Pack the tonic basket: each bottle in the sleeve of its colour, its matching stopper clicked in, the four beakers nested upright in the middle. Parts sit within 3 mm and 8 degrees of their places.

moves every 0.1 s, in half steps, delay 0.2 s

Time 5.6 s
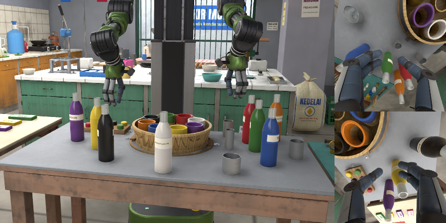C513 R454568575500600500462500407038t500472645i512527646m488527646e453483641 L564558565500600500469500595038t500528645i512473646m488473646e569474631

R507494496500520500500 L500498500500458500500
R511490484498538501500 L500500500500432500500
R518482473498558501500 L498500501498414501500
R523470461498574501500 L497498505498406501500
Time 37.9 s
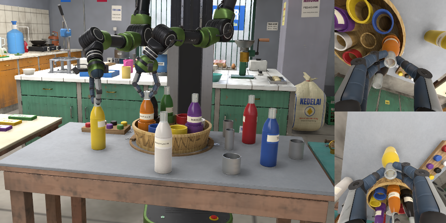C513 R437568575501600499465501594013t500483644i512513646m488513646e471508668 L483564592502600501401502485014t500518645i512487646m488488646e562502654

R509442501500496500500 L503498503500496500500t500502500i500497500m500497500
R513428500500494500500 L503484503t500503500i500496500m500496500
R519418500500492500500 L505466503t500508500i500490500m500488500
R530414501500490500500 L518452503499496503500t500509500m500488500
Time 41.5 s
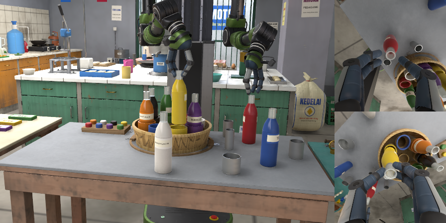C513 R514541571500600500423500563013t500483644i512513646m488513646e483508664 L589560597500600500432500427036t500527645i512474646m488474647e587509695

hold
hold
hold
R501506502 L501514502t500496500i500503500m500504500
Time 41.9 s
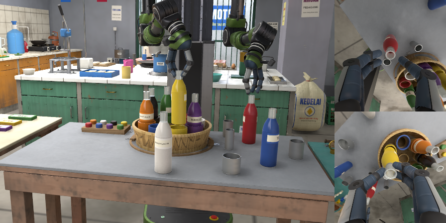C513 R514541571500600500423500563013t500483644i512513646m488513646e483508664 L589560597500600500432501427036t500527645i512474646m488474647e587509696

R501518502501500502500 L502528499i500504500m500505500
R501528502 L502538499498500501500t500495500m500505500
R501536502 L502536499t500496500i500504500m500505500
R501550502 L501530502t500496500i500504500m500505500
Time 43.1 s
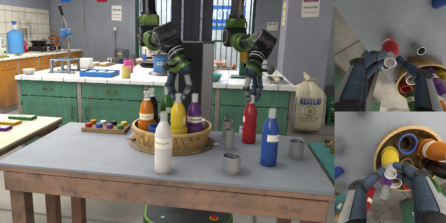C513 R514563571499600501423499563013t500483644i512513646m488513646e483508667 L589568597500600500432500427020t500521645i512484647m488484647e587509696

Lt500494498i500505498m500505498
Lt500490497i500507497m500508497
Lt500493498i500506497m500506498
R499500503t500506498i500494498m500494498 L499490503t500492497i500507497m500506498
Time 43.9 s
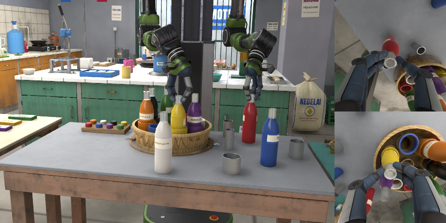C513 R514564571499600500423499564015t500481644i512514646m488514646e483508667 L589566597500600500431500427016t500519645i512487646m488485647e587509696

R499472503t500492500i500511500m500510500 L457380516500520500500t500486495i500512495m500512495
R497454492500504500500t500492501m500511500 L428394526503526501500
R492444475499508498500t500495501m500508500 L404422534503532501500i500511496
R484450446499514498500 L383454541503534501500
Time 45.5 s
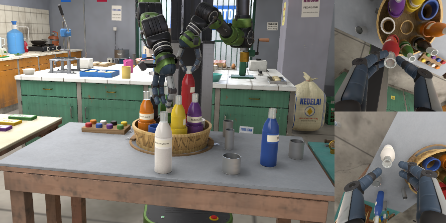C513 R500558521500600501456499590036t500473645i512526646m488526646e485487622 L525541618501600500401501483015t500519645i512488646m488486646e594510686

L497498505
hold
R501498502
hold
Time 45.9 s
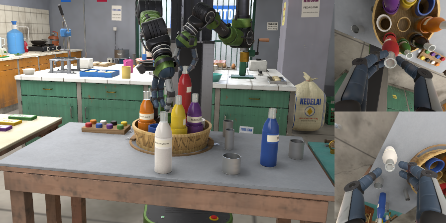C513 R499559519500600501458499591036t500473645i512526646m488526646e485485619 L523541619500600501401500486015t500519645i512488646m488486646e593510685

hold
R501498502
R501498502
hold
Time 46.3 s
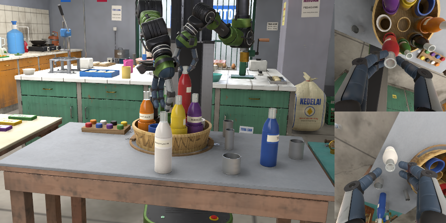C513 R499559519500600501458499591036t500473645i512526646m488526646e485485619 L522541619500600501401500486015t500519645i512488646m488486646e593510685

hold
R501498502
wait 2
R501512504497500499500t500504500i500496500m500497500 L503504501499500498500
R502524506t500505500i500495500m500496500 L503510501499500496500
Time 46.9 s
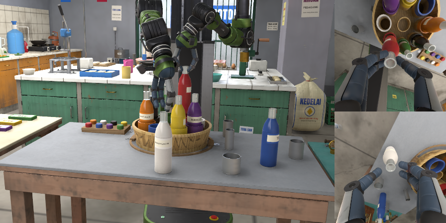C513 R499559519500600501458499591036t500473645i512526646m488526646e485484619 L523541619500600501401500486015t500519645i512488646m488486646e593510685

R502536506t500505500 L504518501
R501536504t500505500i500495500m500496500 L502520499
R501528504t500505500i500495500m500496500 L500524500
R499518504t500505500m500496500 L500532500
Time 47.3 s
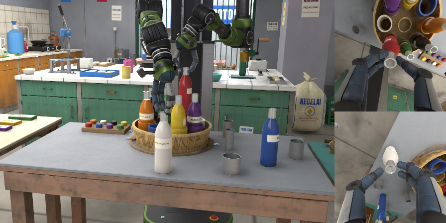C513 R500563519500600500458500591028t500477645i512522646m488523646e485484619 L523543619501600500401501486015t500519645i512488646m488486646e594510685

Rt500499500i500495500m500496500 L501550502
R499502504t500499500i500495500m500496500 L501568504
Rt500498500m500496500 L501576504
Ri500495500m500496500 L501574504
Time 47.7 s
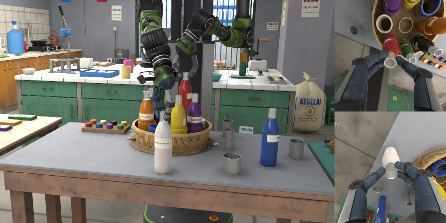C513 R500567519500600500458500591020t500481646i512518646m488519646e485482617 L523549618501600500401501486015t500519645i512488646m488486646e594510686

Ri500501500m500496501 L501558502
Ri500501500m500496500 L501538502
Rt500504499i500497499m500499499 L501518502
Rt500510496i500492497m500495497
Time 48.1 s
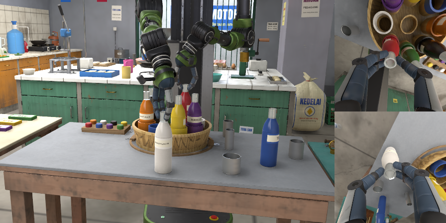C513 R499567519500600500458501591019t500479646i512514647m488515647e485482617 L523562619502600501401502486015t500519645i512488646m488486646e595509687

Rm500494497
Rt500508498i500493498m500494498
Rt500508498i500492498m500493498
Rt500510497i500491497m500492497
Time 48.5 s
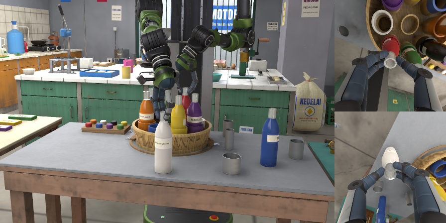C513 R499567519500600500458501591016t500481645i512514646m488515646e485482617 L523564618501600500401501486015t500519645i512488646m488486646e595509687

Rm500491497
Rt500511496i500490497
R501496504m500491497
R502496506t500512496
Ri500490496m500490497
Rm500490496
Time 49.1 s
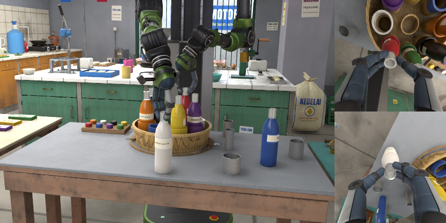C513 R499567519500600500458501591015t500481645i512513647m488515646e485482617 L523564619501600500401501486015t500519645i512488646m488486646e595509687

hold
Rt500513495i500490496
Rm500489496
R499488503t500514495i500489496 L501500502t500493498i500506498m500506498
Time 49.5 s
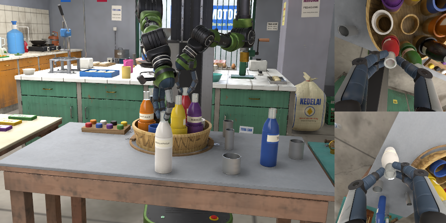C513 R500567520500600500458501591015t500481645i512512647m488514646e485483618 L523564619501600500401501486015t500519645i512488646m488486646e595509687

R499472504500498500500 L501500502500498500500t500500501i500501500m500501500
R499446509500496500500i500489495m500488495 L501500502500496500500t500502500i500498500m500498500
R496418520500492500500i500488495 Lt500503500i500497500m500497500
R490398541500488500500 L499492504500496500500t500503500i500496500m500496500
R485392562500484500500t500514494 L499476504t500508500i500488500m500490500
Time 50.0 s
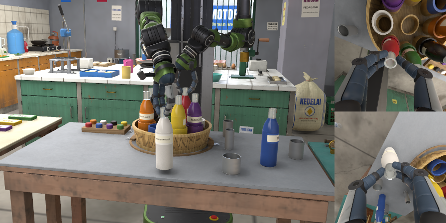C513 R500563520500600500457500590015t500481645i512513647m488515646e485485619 L523564618501600501401501485018t500521645i512487647m488484647e595509687

R482398584500482500500 L505460496498496501500
R478410600501480502500 L514450485498496501500t500504500
R476424611503478501500 L532452464498490501500
R474436618503476501500 L551464439500484500500t500499500
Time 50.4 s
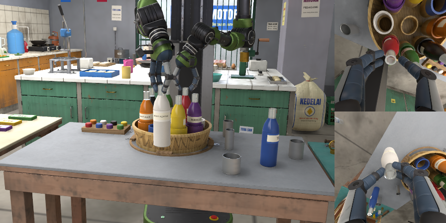C513 R497546530500600499449501586014t500482645i512512647m488515646e483494631 L523560618501600500402501483034t500528645i512477647m488476647e596509687

R476444624502476499500 L570478418500480500500
R483450626502476499500 L580488404500478500500
R497450625502476499500 L584494398500476500500
R512448625502476499500 L586498398500476500500
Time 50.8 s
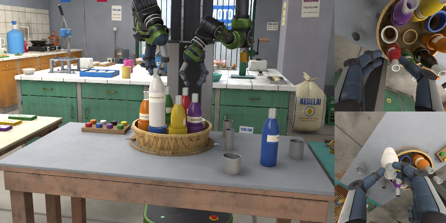C513 R493535550500600499438501578014t500482645i512512647m488515646e480502646 L532554607500600500403500474036t500527645i512474647m488474647e593510686

R531446620502476499500 L586500398497476499500
R549446615503476501500 L587502400497476499500
R567448606503476501500 L586502398497476499500
R580450596502476499500 L586500398499476498500
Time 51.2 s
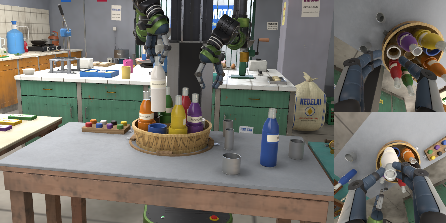C513 R495527570500600498428501569014t500482645i512512647m488515646e480507660 L546554590500600500408500461036t500527645i512474647m488474647e589510679

R594452587502476499500 L586500398499476498500
R604456577502476499500 L586500398499476498500
R611472573502476499500 L586500398497476499500
R612492570502476499500 L586500398497476499500
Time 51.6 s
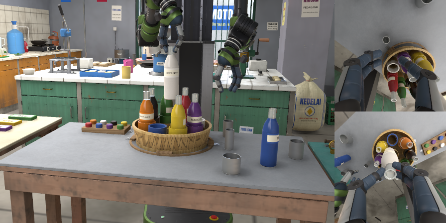C513 R508518586500600499419501559014t500482645i512512647m488515646e481509669 L561555572500600501414500448036t500527645i512474647m488474647e588509668

R604524565502476499500 L584500398497476499500
R590560556501478497500 L584500398499476498500
R567590543501482497500t500513495m500487494 L581504401499476498500
R544606530501486497500 L579510407500478500500
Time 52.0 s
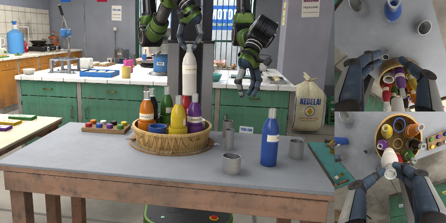C513 R526518597499600499412500547014t500482645i512512647m488515646e484509672 L576555554500600500423500437036t500527645i512474647m488474647e589506654

R525600517501490497500 L565516422498480501500
R512582511499492498500 L547522444497486499500
R504552505 L527520468497490499500
R501526504
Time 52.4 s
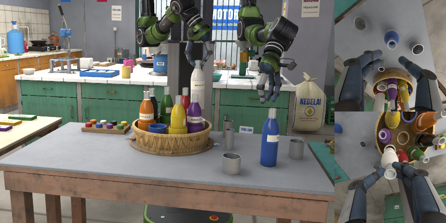C513 R534535602500600500408500539014t500482645i512512647m488514646e481510680 L588557539500600501431500427036t500527645i512474647m488474647e593500639

R499508504
R499500504500500500500
hold
hold
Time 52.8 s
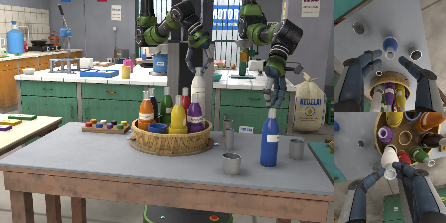C513 R534540602500600500408500538014t500482645i512512647m488514646e480510683 L591560536500600500434500425036t500527645i512474647m488474647e594498635

hold
hold
hold
R498498501
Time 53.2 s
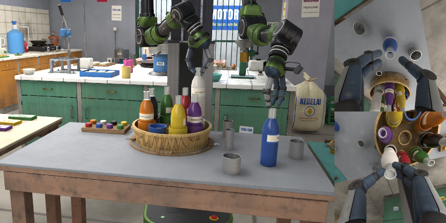C513 R534541602500600500408500538014t500482645i512512647m488514646e480510683 L591560536500600500434500425036t500527645i512474647m488474647e594498635

Rt500513496i500487495
L501498502
hold
hold
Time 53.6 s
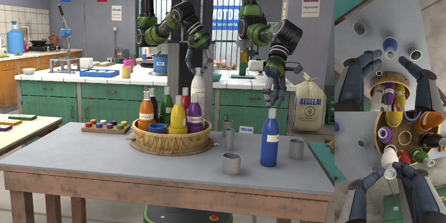C513 R534541602500600500408500538015t500481645i512512647m488514646e480510683 L591560536500600500434500425036t500527645i512474647m488474647e594498635

R499506504 L501512502t500496500i500505500m500505500
R497518505 L501526502
R497528505499500503500 L501536502t500496500i500505500
R499536503 L501536502t500496500i500505500m500505500
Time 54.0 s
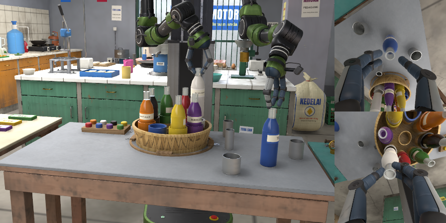C513 R534541602500600500408500538015t500481645i512512646m488514646e480510683 L591561536500600500434500425033t500526645i512476647m488476647e594498635

R499550503 L501528502t500496500i500505500m500505500
R499568503 L501518502t500496500i500505500m500505500
R499580503 Lt500496500i500505500m500505500
R499582503 Lt500501500i500505500m500505500
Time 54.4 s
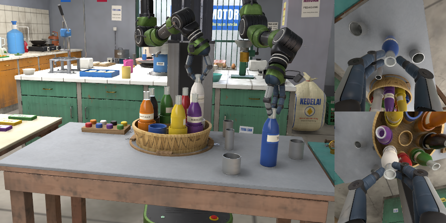C513 R534549602499600500408499538015t500481645i512512646m488514646e479510684 L591567536500600500434500425022t500521645i512482647m488481647e594498634

R499566503499500498500 Lt500501500i500505500m500501500
R499546503 Li500505500
R499522503 Li500506500m500499500
Lt500495498i500504498m500505498
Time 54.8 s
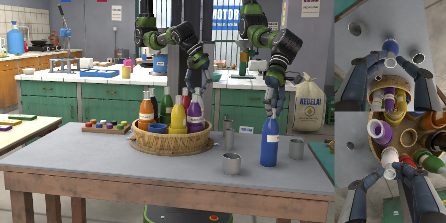C513 R534562602499600500408499538015t500481645i512512646m488514646e478510686 L591567536500600500434500425019t500521645i512487647m488484647e594497634

Lt500490497i500506497m500508498
Lt500488496i500507496m500510497
Lm500508497
Li500508497m500509497
R499502503t500507498i500494498m500494498 L496490501
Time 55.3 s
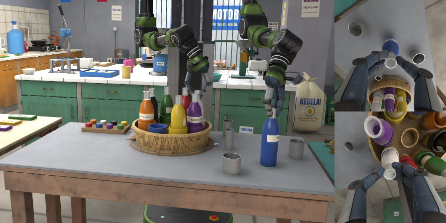C513 R534564602500600499408500538015t500481645i512512646m488514646e478510686 L591568536500600500434500425015t500519645i512488647m488486646e594497634

R499502503500502500500t500500501i500499500m500499500 L491476503500502500500
Rt500498500i500502500m500502500 L472456503500506500500t500489496
R499502503500504500500t500497500i500503500m500503500 L446438503500510500500t500487496i500510496m500511496
R499492503t500497499i500504500m500504500 L421426503500512500500t500486495i500511495m500512495
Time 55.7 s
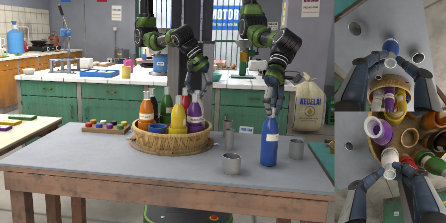C513 R534564602500600499408500539016t500480646i512512647m488515646e478510686 L590566536500600500433500426015t500519645i512488647m488486647e594498634

R499476503t500492500i500513500m500509500 L401420506500514500500t500486494i500512495m500513495
R492454503500504500500t500494500m500509500 L391420507500516500500
R482436504500508500500t500497500 L386424506500518500500
R458436508500516500500 L384426507500518500500
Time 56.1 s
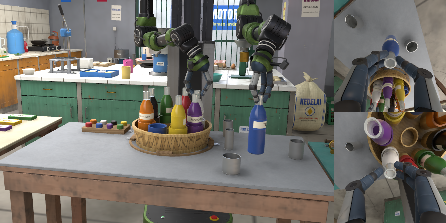C513 R534562602500600500408500540028t500474645i512520647m488521646e478510686 L577554536500600500428500431014t500518645i512488646m488486647e591498635

R425448510500526500500 L383426509501518502500
R395468514500534500500 L385426515501516502500
R379486515502538499500 L385424521501516502500
R371500517500540500500 L387426529500518500500
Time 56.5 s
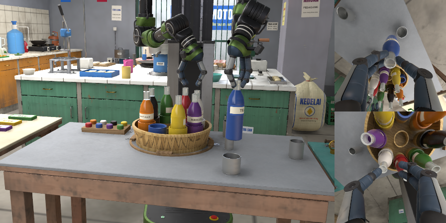C513 R526552603500600500413500549036t500473645i512526647m488526646e477510689 L558543537500600500421500439014t500518644i512488646m488486647e584497633

R370510516501540502500 L389426535500518500500
R370512516501540502500 L394424542500518500500
R370514516501540502500 L398424549500516500500
R370514516501540502500 L401426556501516502500
